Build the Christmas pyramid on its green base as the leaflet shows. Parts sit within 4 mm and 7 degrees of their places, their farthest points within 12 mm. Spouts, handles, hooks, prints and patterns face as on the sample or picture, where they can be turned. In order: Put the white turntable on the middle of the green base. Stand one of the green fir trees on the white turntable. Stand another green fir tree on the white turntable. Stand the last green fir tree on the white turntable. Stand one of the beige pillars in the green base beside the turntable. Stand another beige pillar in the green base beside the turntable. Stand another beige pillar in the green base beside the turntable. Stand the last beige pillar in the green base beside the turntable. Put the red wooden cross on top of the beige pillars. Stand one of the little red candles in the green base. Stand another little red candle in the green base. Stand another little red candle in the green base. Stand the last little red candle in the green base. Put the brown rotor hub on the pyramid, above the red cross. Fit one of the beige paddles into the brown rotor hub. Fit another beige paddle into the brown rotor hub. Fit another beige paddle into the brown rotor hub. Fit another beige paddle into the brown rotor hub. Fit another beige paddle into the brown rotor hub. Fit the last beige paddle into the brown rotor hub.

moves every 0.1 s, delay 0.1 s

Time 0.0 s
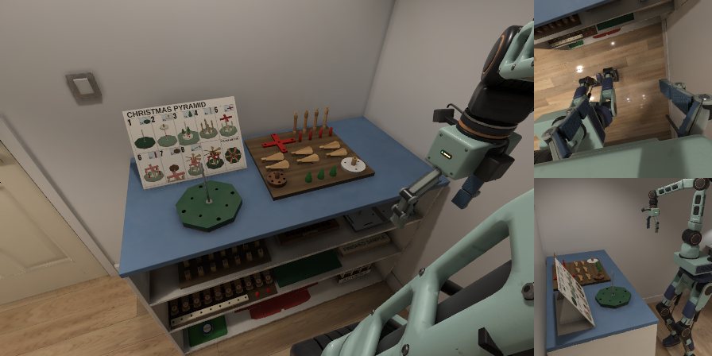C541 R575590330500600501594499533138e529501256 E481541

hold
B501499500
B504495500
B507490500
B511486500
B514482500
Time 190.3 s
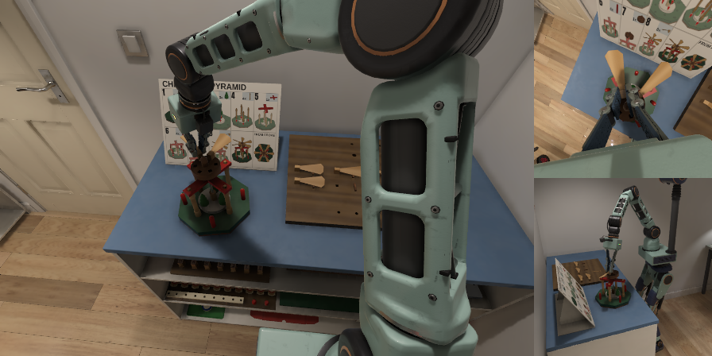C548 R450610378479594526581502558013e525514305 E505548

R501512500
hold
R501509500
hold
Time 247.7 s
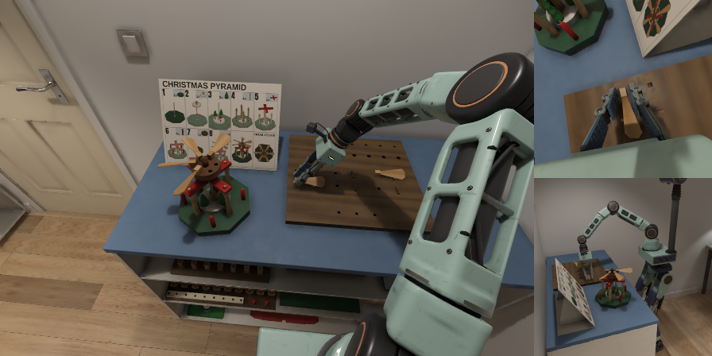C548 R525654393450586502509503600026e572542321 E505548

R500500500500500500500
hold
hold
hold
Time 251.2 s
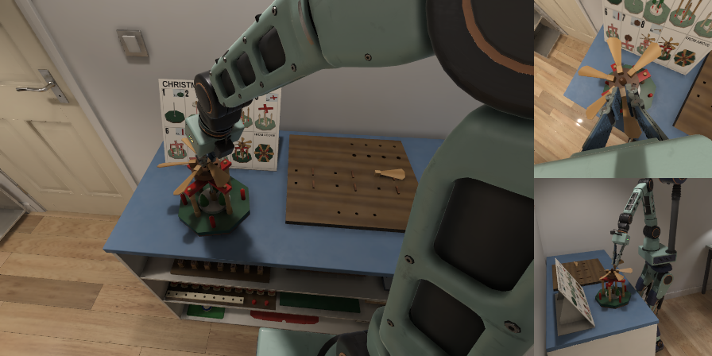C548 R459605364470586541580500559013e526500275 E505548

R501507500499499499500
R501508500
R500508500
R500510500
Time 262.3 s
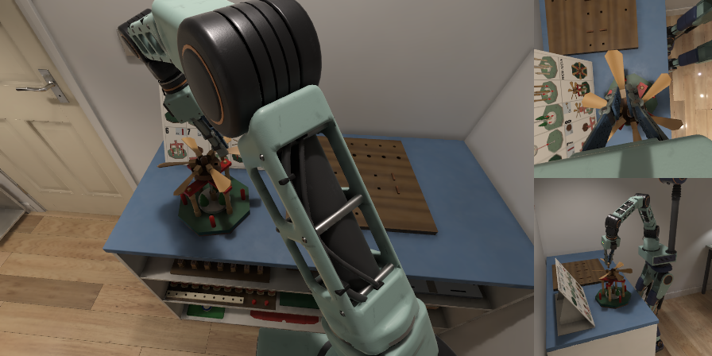C548 R464604373534594504511500401013e492523301 E505548

R495503499
hold
hold
hold
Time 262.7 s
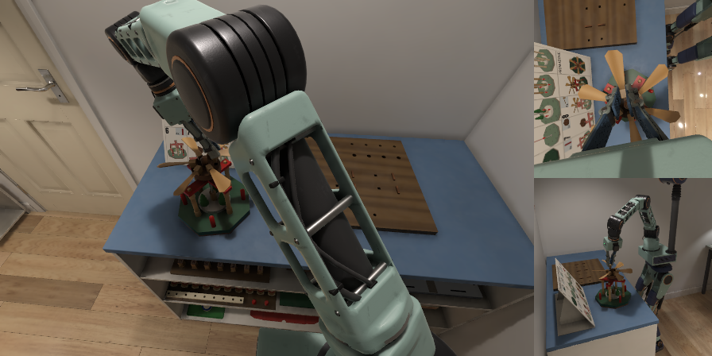C548 R462605372534594504510500401013e491524302 E505548

R500502500
R501505500501500501500
R501506500
R501506500500500501500
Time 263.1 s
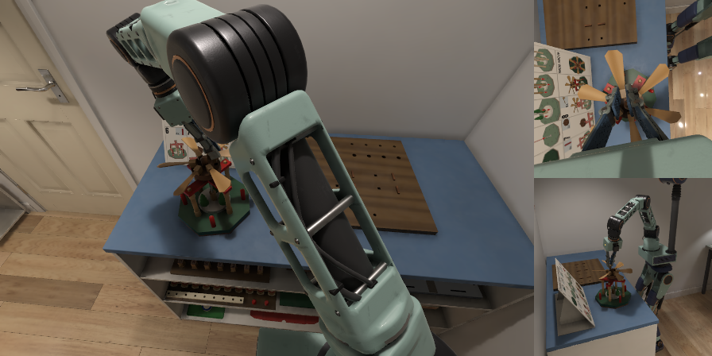C548 R462606372533594504510501401013e491523301 E505548

R500508500
R500509500
R500510500
R499512500
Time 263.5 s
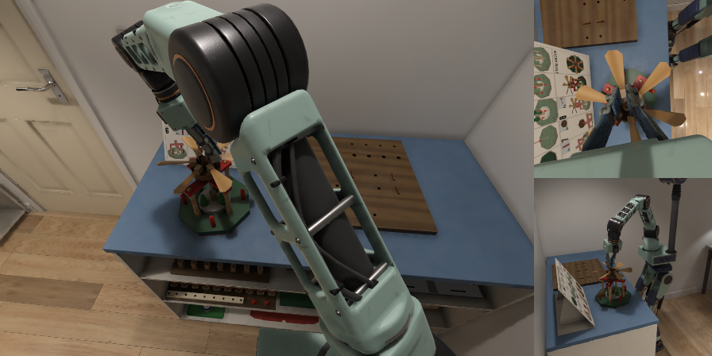C548 R462609372533594504510501401013e491524302 E505548

R499513500
R500513500
R500510500
hold
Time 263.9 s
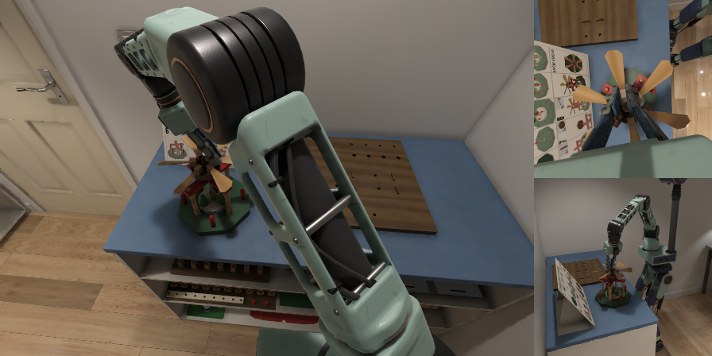C548 R462611373532594505511501401013e490524302 E505548

hold
R500506500
R500503500
R500500500
R500497500
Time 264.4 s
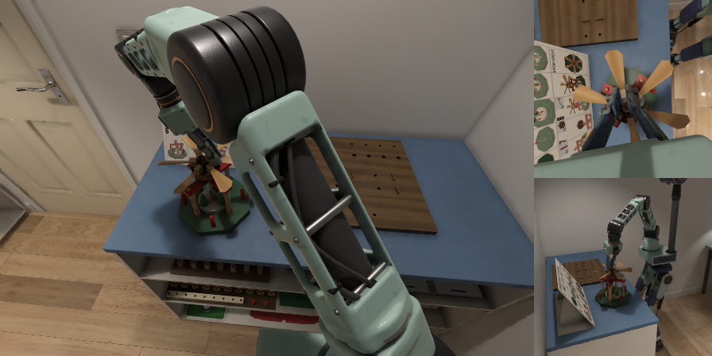C548 R462611372533594504511501401013e491524302 E505548

hold
R500497500
hold
hold
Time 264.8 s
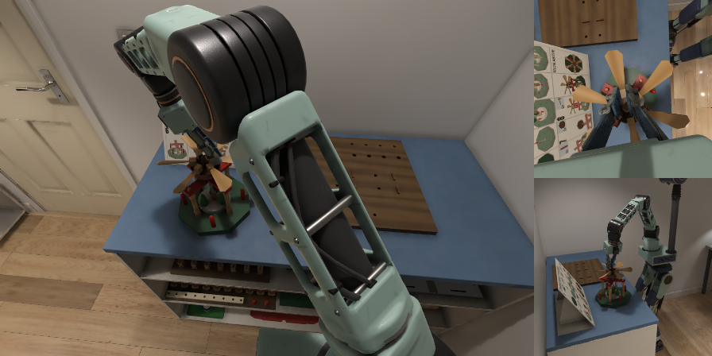C548 R462610372533594504510501401013e491524302 E505548

R500501500
R500502500500500500510
R500501500500500500504
hold
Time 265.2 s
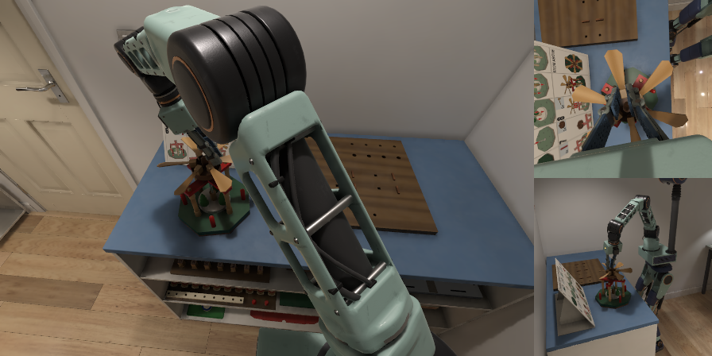C548 R462611372533594504510501401019e491524302 E505548

hold
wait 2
R500496500
R500490500
R504481501
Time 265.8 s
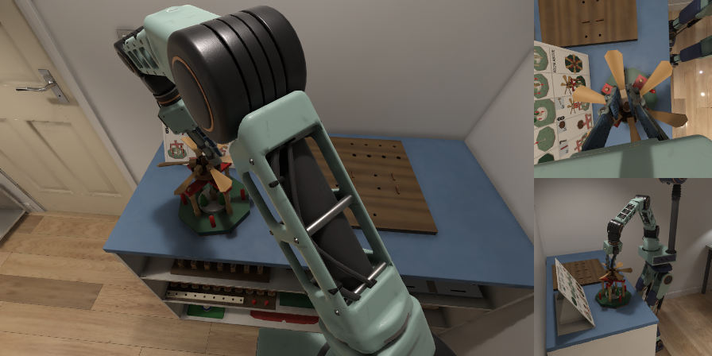C548 R462609372533594504510501401017e491524301 E505548

R509473502500500500533
R517467505
R524465507
R529464508
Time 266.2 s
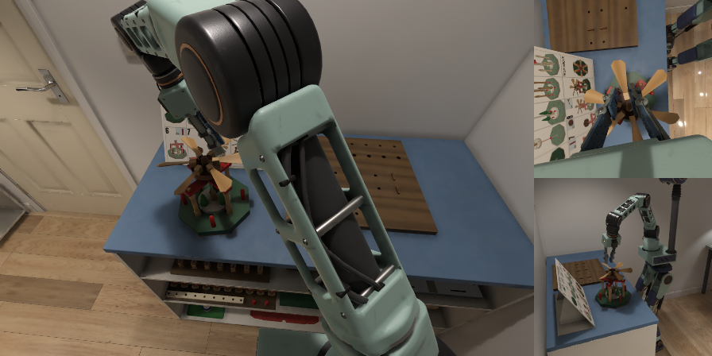C548 R467597374533594504511501401036e496520300 E505548

R532466508
R529471507
R523477507
R515484505
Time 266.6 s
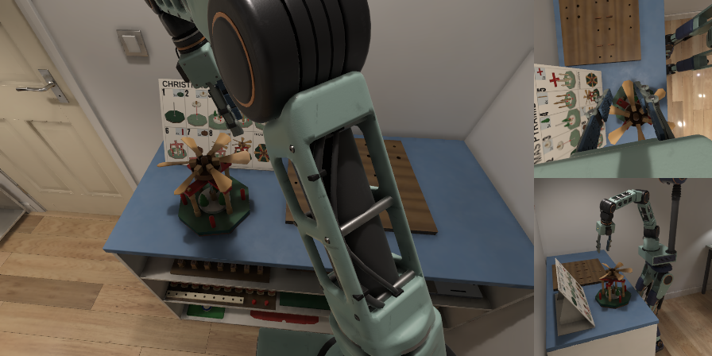C548 R480583377532595504510501401050e502516298 E505548

R509490503
R504496501
hold
hold
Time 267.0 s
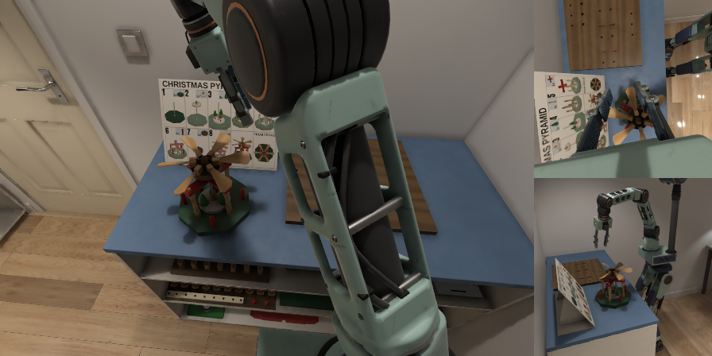C548 R484579378533594504510501401050e503515298 E505548

hold
hold
hold
hold
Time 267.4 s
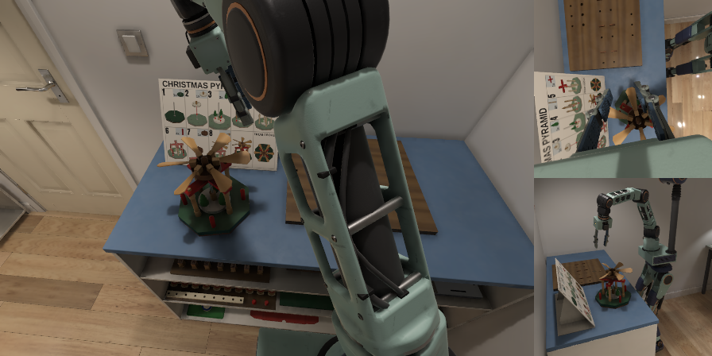C548 R484579378533594504510501401050e503515298 E505548

hold
hold
hold
hold
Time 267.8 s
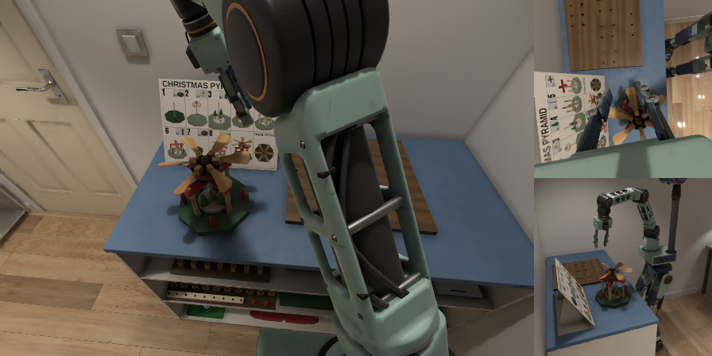C548 R484579378533594504510501401050e503515298 E505548

done
